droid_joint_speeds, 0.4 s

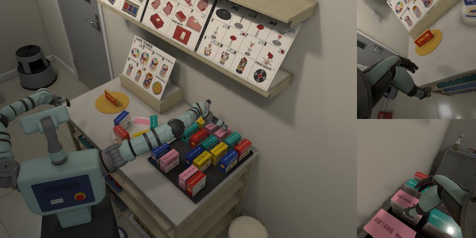R joints 60 105 -86 59 94 -75 163, 310 -858 148, 30 -44 -84, -83 -55 -1, 60, tips 13 3 105, 18 76 106, 3 76 106. L joints 104 40 -90 68 108 -50 28, 668 36 162, 3 0 -100, -79 61 -2, 60, tips 12 -3 105, 17 -76 105, 4 -75 105. Torso joints 201. Base. Camera -857 -283 1417, 70 -19 -69, -25 -97 1

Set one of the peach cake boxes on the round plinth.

[-0.01, -0.17, 0.01, -0.36, 0.06, -0.04, -0.03, 0.26, 0.000, 0.000, 0.000, 0.000, 0.000, 0.000, 0.000, 0.000, 0.000, 0.00, 0.00, 0.00, 0.00, 0.00, 0.00, 0.00, 0.25, 0.000, 0.000, 0.000, 0.000, 0.000, 0.000, 0.000, 0.000, 0.000, 0.000, 0.000, 0.000, 0.000]
